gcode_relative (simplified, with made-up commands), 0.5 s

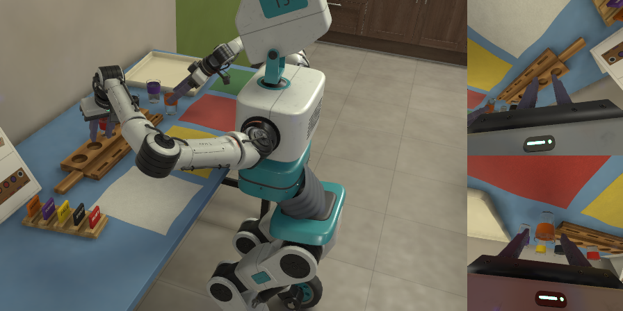R 504 -194 79, 69 15 -71, -21 98 0, 84. L 517 261 150, 37 -24 -90, 59 81 3, 36. Base. Camera -295 1360 961, 28 -79 -55, -93 -36 4

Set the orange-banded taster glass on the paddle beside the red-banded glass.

T1 G91 G1 X8.9 Y1.9 Z-11.0
T2 G91 G1 X-27.4 Y78.2 Z-3.8 A6.0 B5.8 C-13.4 S28.0
